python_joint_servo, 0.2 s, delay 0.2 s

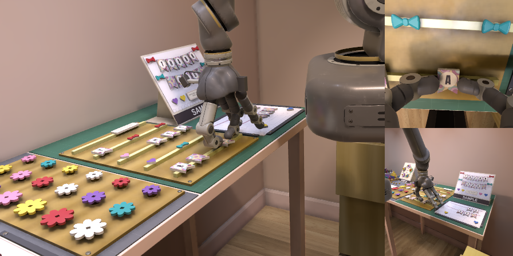R joints -4 25 -32 143 36 23 38, 352 -142 13, 1 0 -100, -34 -94 0, 23, tips 0 -25 157, 30 120 161, 0 21 159, -30 121 160. Torso joints 715. Camera 151 700 321, 29 -91 -30, -96 -28 -9
arm.servo_j([-0.077, 0.439, -0.558, 2.493, 0.635, 0.401, 0.670])
arm.gripper.move(0.023)
arm.move_thumb(0.000, -0.025, 0.157)
arm.move_index(0.030, 0.120, 0.161)
arm.move_middle(0.000, 0.021, 0.159)
arm.move_ring(-0.030, 0.121, 0.160)
torso.move(0.715)

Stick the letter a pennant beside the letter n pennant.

arm.servo_j([-0.119, 0.444, -0.592, 2.492, 0.629, 0.407, 0.729])
arm.gripper.move(0.008)
arm.move_thumb(0.000, -0.022, 0.156)
arm.move_index(0.030, 0.115, 0.165)
arm.move_middle(0.000, 0.017, 0.158)
arm.move_ring(-0.030, 0.115, 0.165)
